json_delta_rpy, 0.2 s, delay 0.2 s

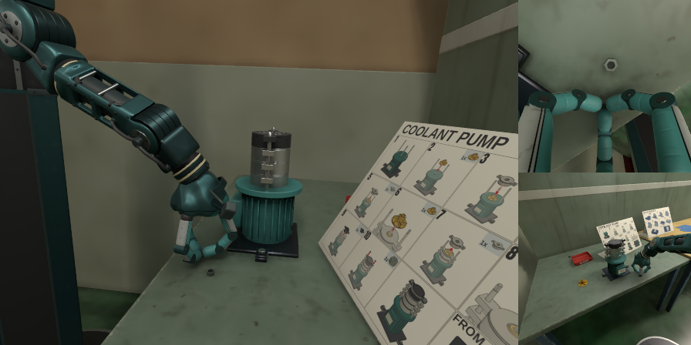R 400 212 7, 0 0 -100, -59 -81 0, 8, tips 0 -13 136, 10 6 136, -11 6 136. Base. Camera 811 -70 287, -67 70 -23, 71 70 5

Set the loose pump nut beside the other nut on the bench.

{"arm": {"position": {"x": -0.1, "y": 0.1, "z": -2.6}, "grip": 0.00, "middle": {"middle_x": -1.0, "middle_y": 0.0, "middle_z": 1.0}}}
